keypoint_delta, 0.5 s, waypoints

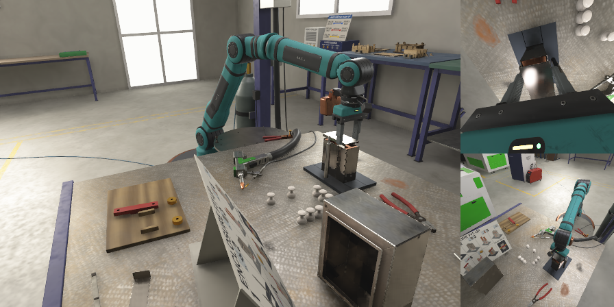R 382 400 985, -1 100 1, -92 0 -40, 58. Camera 562, -2 40 91, 100 5 0

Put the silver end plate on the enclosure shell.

R502508496490500499508501508
